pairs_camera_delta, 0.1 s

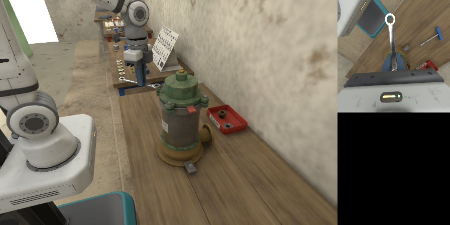R -100 -117 671, 1 82 58, 40 -53 75, 13. Base. Camera 582, -2 -82 -58

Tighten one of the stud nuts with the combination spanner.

position x=+6 y=-2 z=+2 rotation rx=+0.4 ry=+2.4 rz=+1.1 grip=-13 | base forward=+0 left=+0 turn_left=+0.0
